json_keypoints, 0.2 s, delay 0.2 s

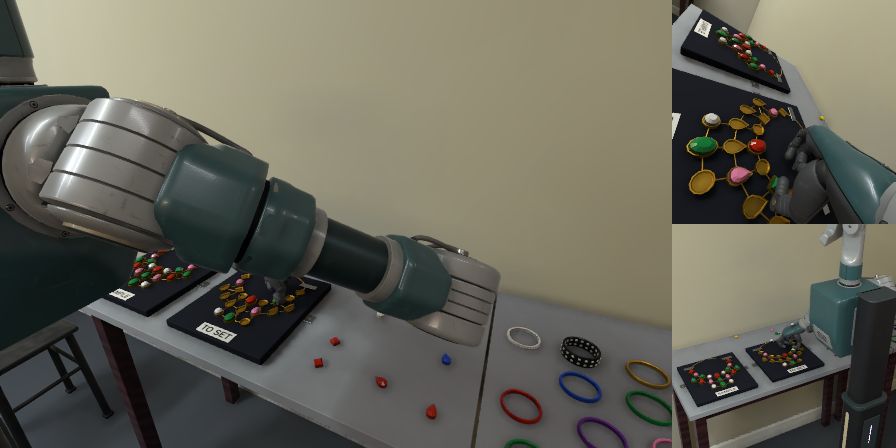R 422 11 26, 5 6 -100, 58 81 7, 14, tips 16 27 103, 17 68 107, 6 44 74, -10 40 66, -21 39 60. Base. Camera -107 -435 491, 81 43 -39, 46 -89 -3
{"arm": {"points": [416.4, 3.5, 145.6, 411.9, -3.1, 24.7, 431.7, 24.3, 27.2], "thumb": [16.1, 27.1, 103.5], "index": [17.4, 68.4, 107.3], "middle": [6.3, 43.5, 74.0], "ring": [-9.6, 40.3, 66.0], "little": [-21.1, 39.4, 59.5]}, "base": [0.0, 0.0, 0.000]}

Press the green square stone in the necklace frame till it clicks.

{"arm": {"points": [417.3, 2.3, 157.4, 411.5, -5.4, 36.3, 433.5, 25.0, 39.2], "thumb": [18.4, 23.0, 109.1], "index": [17.3, 68.5, 107.3], "middle": [6.3, 43.5, 74.1], "ring": [-9.6, 40.3, 65.3], "little": [-20.9, 39.4, 59.7]}, "base": [0.1, 0.2, 0.002]}
